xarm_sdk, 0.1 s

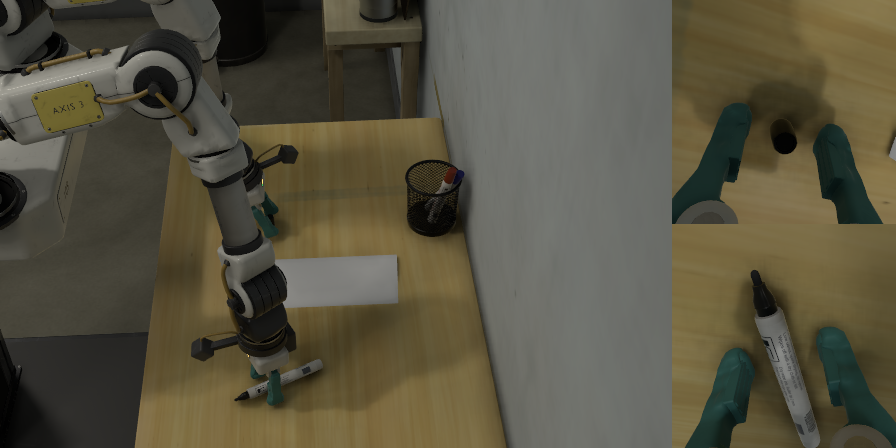R 416 -247 17, 0 0 -100, -44 90 0, 40. L 419 100 24, 38 0 -93, 0 -100 0, 40. Camera 501 -1191 1175, 2 74 -67, 100 -4 -2
right.set_servo_cartesian([416.3, -247.0, 16.9, 179.9, -0.1, -154.0])
right.set_gripper_position(473)
left.set_servo_cartesian([418.8, 99.9, 23.7, -179.9, -22.0, 0.1])
left.set_gripper_position(471)

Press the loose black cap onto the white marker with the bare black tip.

right.set_servo_cartesian([416.0, -246.8, 16.7, 180.0, -0.1, -153.9])
left.set_servo_cartesian([418.7, 100.2, 23.5, -179.9, -22.0, 0.1])
